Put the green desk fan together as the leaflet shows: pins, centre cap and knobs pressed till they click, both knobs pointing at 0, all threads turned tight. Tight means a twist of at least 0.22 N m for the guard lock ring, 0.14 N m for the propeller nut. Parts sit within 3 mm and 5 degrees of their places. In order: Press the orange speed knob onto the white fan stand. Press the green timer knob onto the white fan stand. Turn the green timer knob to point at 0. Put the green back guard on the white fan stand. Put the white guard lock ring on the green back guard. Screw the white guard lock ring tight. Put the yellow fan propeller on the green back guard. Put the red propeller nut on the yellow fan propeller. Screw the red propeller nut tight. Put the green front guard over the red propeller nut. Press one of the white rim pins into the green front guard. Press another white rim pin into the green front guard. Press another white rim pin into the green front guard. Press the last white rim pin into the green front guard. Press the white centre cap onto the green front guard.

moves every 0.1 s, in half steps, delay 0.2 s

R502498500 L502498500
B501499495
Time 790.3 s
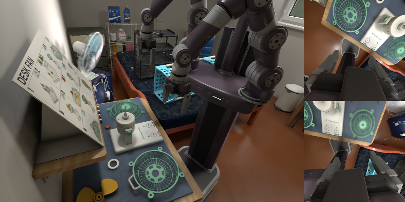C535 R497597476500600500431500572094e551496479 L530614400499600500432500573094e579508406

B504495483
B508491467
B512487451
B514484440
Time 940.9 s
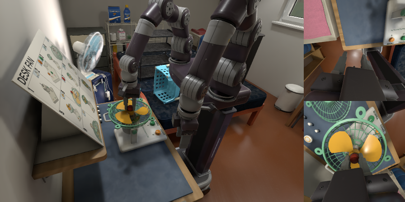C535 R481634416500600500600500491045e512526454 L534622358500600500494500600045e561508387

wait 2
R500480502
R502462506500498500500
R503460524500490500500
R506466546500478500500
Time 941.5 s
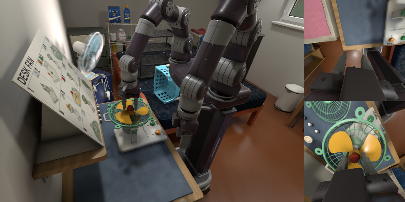C535 R481632416500600500600499491045e512525454 L534622358500600500494500600045e561508387

R508476580500456500500
R511486609500436500496
R513502621500424498500
R513518621502416498490
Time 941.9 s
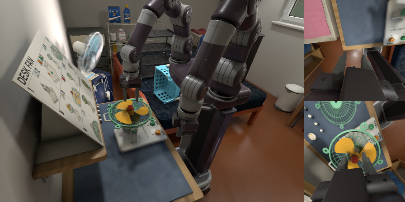C535 R482625425500600499600500510045e515517462 L534622358500600500494500600045e561508387

R511532613502412500500
R511540603502410500492
R512546597502410500500
R510552593502410500500
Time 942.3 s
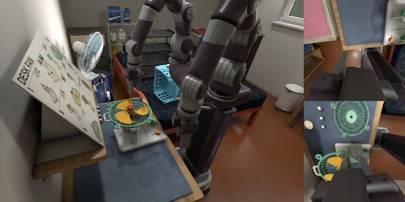C535 R484628450500600499576500565031e515513474 L534622358500600500494500600045e561508387

R510560589500410500500
R510566585500410500500
R508576582502412502500
R508586580502414502500e448568538 Le500498500
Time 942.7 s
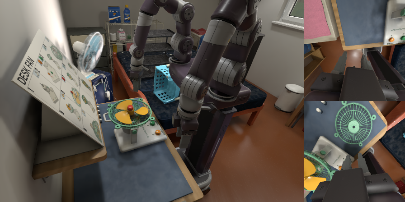C535 R486640470501600499519501598023e509517481 L534622358500600500494500600045e561508387

R509592574500420500500
R507592564500430500500
R504582546500450500500
R503568532500470502500
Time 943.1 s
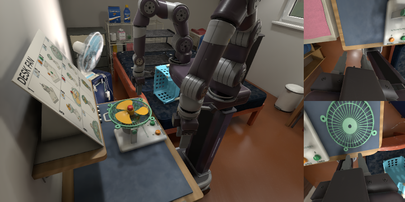C535 R487658487501600500457500590023e495532489 L534622358500600500494500600045e561508387

R501550518500484502500
R500532508
R498516502502500502500
hold
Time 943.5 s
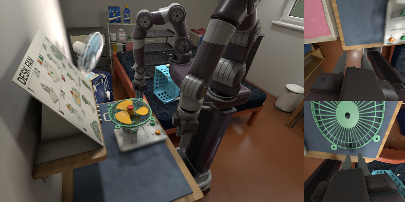C535 R488674495501600499435501576023e494547496 L534622358500600500494500600045e561508387

hold
hold
hold
hold
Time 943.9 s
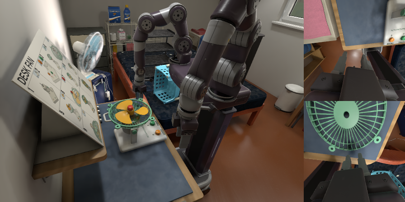C535 R488677495500600500435500576023e497550496 L534622358500600500494500600045e561508387

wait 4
R502500500
hold
hold
R502498500
R502500500
R500510502
R500520504500498500500
R498524504
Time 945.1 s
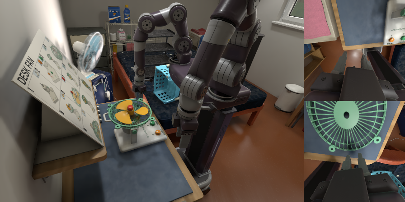C535 R488677495500600500435500576023e497551496 L534622358500600500494500600045e561508387

R498524504500498502500
R500514502
hold
hold
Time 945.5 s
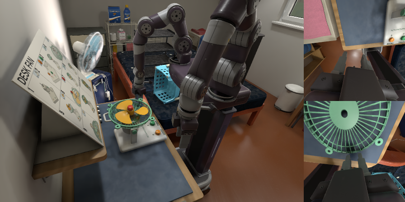C535 R487682496500600500434500575023e497555496 L534622358500600500494500600045e561508387

hold
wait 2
R500498502
R498498502
hold
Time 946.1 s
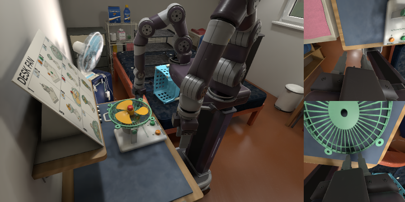C535 R487682496500600500434500575023e498556496 L534622358500600500494500600045e561508387

hold
hold
R502502500
R504506500
R504508500
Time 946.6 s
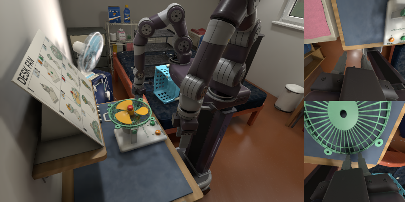C535 R487682496500600500434500575023e497556496 L534622358500600500494500600045e561508387

R502510500
R500510500
R500510502
R502508502
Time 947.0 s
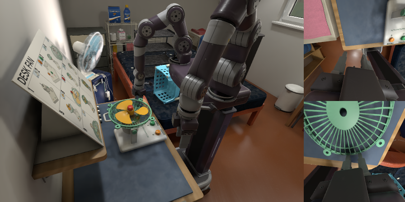C535 R487685496500600500434500575023e497558496 L534622358500600500494500600045e561508387

R502506500
R502504500
hold
hold
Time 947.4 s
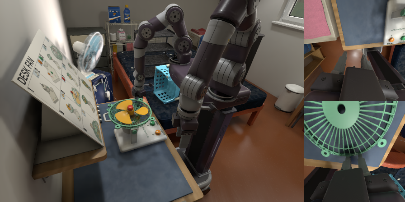C535 R487687496500600500434500575023e497560496 L534622358500600500494500600045e561508387

R500500500498500500476
hold
hold
hold
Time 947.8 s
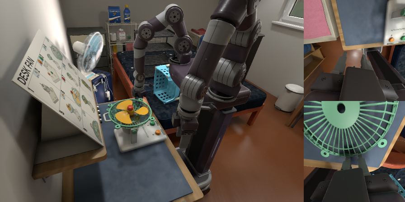C535 R487687496500600500434500575019e495560497 L534622358500600500494500600045e561508387

hold
hold
hold
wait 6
R502484498500504500500
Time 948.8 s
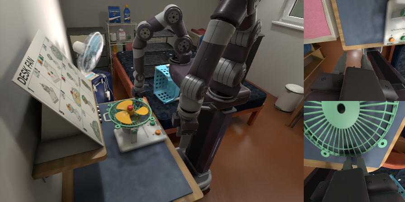C535 R487687496500600500434500575019e495560497 L534622358500600500494500600045e561508387

R502468494500510500500
R505446484500524502500
R511428474500536502500
R513414469500542500500e499414472 Le500502500
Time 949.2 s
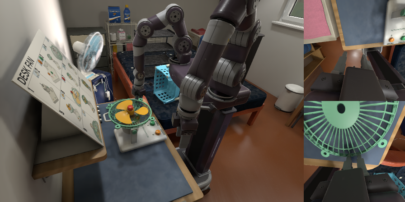C535 R487680494499600500441500581019e497554495 L534622358500600500494500600045e561508387

R509406466500544498500
R505406466500544498500
R504406466500540498500
R502406462500536498500
